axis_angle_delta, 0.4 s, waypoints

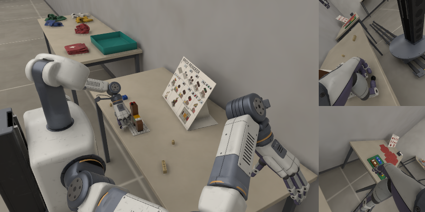R 498 -439 328, 0 0 -100, 42 -91 0, 96, tips 15 -12 123, 21 106 124, 4 106 125, -13 107 122, -28 104 102. L 369 418 4, 0 0 -100, -3 100 0, 12, tips 17 -28 106, 17 -66 108, 6 -44 74, -10 -40 66, -22 -39 59. Base. Camera 25 -700 853, 39 75 -53, 88 -48 -2

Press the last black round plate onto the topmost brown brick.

right position: 0.0 0.0 0.0
left position: 0.0 0.0 -0.3; gripper: 0.9; thumb: 0.0 0.1 0.0; index: 0.1 0.6 0.0; middle: 0.0 0.0 0.0; ring: 0.0 0.0 0.0; little: 0.0 0.0 0.0
